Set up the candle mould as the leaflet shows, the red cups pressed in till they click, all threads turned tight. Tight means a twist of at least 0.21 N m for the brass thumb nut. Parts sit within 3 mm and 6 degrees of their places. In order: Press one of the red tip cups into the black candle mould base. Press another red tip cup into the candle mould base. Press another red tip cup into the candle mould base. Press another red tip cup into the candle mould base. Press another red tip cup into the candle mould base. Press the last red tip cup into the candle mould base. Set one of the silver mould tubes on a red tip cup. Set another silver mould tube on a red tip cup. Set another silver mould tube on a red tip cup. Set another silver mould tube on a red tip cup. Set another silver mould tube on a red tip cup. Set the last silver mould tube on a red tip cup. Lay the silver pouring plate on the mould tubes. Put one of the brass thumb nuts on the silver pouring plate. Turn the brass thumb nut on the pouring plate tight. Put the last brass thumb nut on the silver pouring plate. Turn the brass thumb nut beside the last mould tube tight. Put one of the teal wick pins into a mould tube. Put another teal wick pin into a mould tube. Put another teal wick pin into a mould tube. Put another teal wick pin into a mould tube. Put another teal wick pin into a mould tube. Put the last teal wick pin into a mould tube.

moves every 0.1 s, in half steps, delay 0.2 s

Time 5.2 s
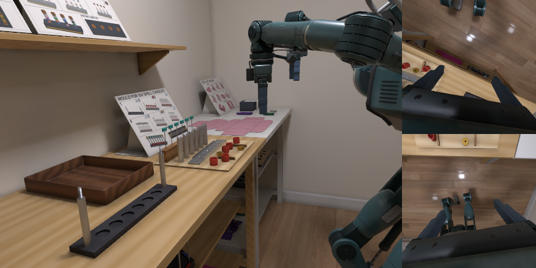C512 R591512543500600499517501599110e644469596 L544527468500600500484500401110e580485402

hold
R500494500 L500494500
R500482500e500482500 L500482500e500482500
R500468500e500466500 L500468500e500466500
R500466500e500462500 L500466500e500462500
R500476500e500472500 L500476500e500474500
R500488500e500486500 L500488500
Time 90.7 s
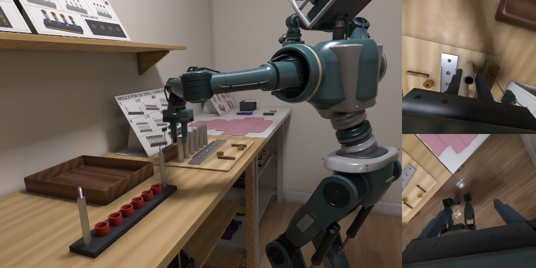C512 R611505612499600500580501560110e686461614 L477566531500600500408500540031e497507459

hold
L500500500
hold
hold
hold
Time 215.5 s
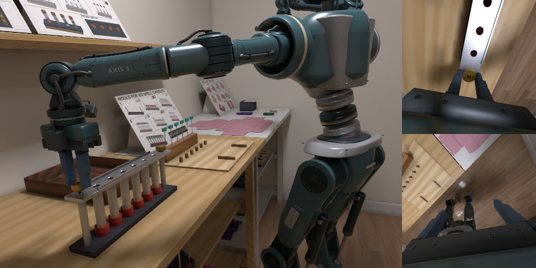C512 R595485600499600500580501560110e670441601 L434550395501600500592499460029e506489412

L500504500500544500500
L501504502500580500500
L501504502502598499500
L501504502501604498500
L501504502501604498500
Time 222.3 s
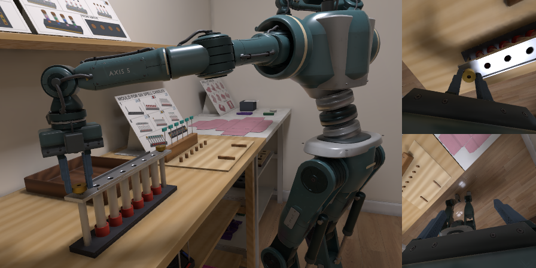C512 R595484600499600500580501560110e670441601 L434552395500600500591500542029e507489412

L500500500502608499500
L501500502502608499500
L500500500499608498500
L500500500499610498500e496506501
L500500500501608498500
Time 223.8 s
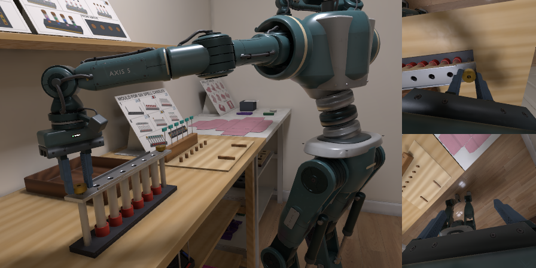C512 R595484600499600500580501560110e670442601 L434552395500600500428500431029e507489412

L501500502502540499500
L501500502502566499500
L501500502502594499500
L501500502501606498500
L501500502501608498500
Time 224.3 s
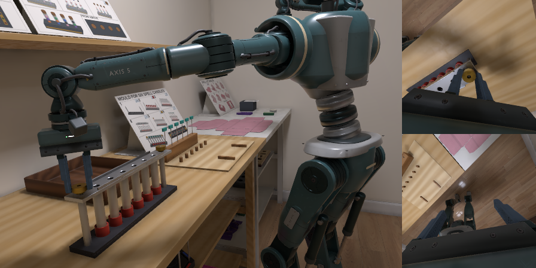C512 R595484600499600500580501560110e670442601 L434552394500600500403500474029e507489412

L501500502501610498500e499508502
L501500502501608498500
L501500502501608498500
L501500502499600498500
L501500502500564500500
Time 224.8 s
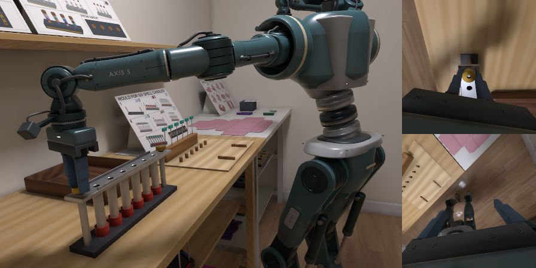C512 R595484600499600500580501560110e670442601 L434552395500600500428500569029e507490412

hold
hold
hold
L501500502500454500510
L501500502500408500508
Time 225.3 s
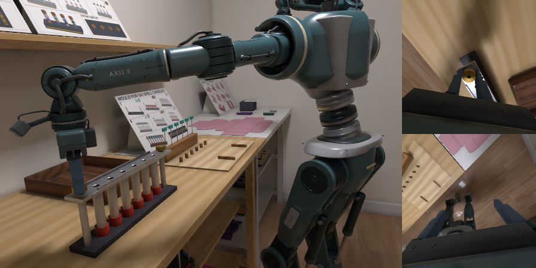C512 R595485600499600500580501560110e670442601 L434552395500600500459500591029e507489412

L501500502500392500500
L499500498500392500500
L499500498498392501500
L500502500498392501500
L502500499500392500500
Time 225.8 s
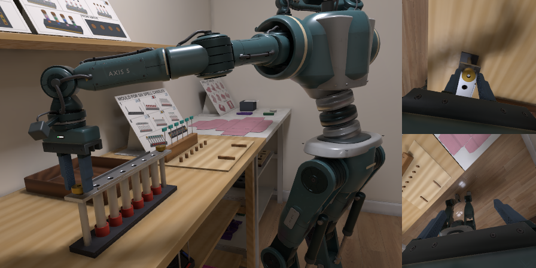C512 R595485600499600500580501560110e670442601 L434552395500600500404500529037e506489412

L502500499500392500500e504506501
L500500500498392501500
L500500500498392501500
L500500500498392501500
L500500500499392502500
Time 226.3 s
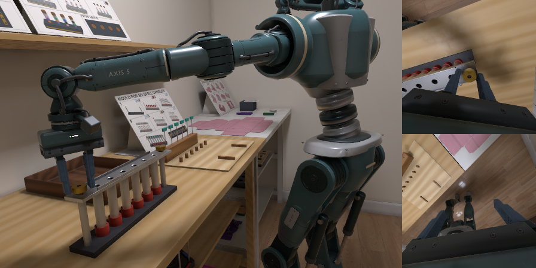C512 R595484600499600500580501560110e671441601 L434552395501600500426501433037e506489412

L500500500501392502500
L500500500500392500500
L500500500500392500500
L500500500498390501500
L500500500498392501500
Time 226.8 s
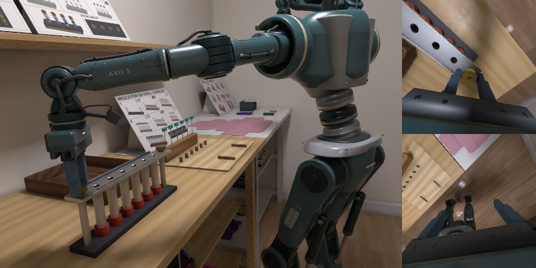C512 R595485600499600500580501560110e671441601 L434552395501600500520500402037e506489412

L500500500501392502500e499506498
L500500500501392502500
L500500500498392501500
L500500500498392501500
L500500500500392500500
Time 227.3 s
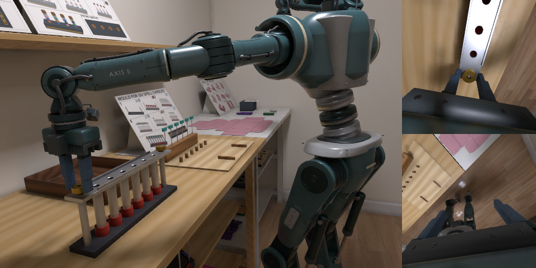C512 R595485600499600500580501560110e670442601 L434552395500600500594500467037e507489412

L500500500500392500500
L500500500498392501500
L500500500499392502500
L500500500499392502500
L500500500500394500500e501506502
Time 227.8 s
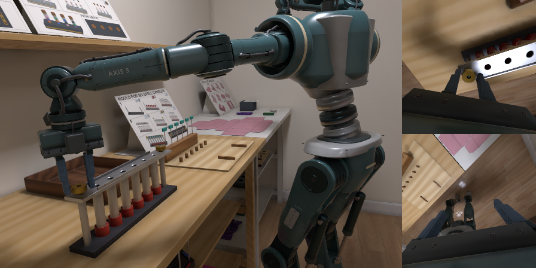C512 R595485600499600500580501560110e670441601 L434552395501600500577500564037e506489412

L498500501500408500489
L500500500500484500500
L502500499500566500500
L502500501500602500500
L502500501500608500500
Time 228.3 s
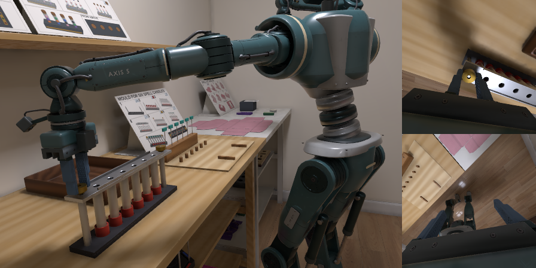C512 R595485600499600500580501560110e670441601 L434552395500600500531500595030e506489412

L502500499501610498496
L500500500501612498500
L500500500501608498500
L500500500501608498500
L500500500502608499500
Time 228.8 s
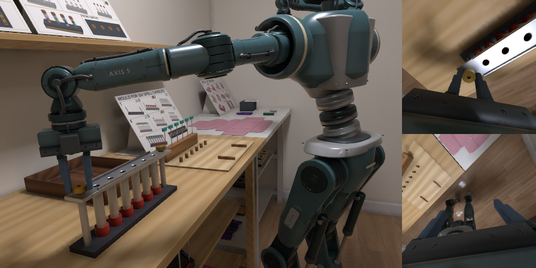C512 R595485600499600500580501560110e671441601 L434552395500600500598500522029e507489412

L500500500500608500500
L500500500499608498500e502506501
L500500500499608498500
L500500500501608498500
L498500501502610499500
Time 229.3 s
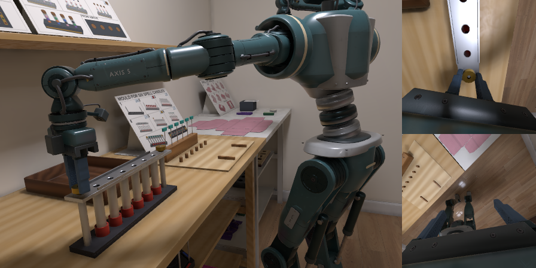C512 R595484600499600500580501560110e670441601 L434552395500600500569500428029e507489412

L498498501500610500500
L498498501500608500500
L498498501502608499500
L499498502502608499500
L499498502502608499500
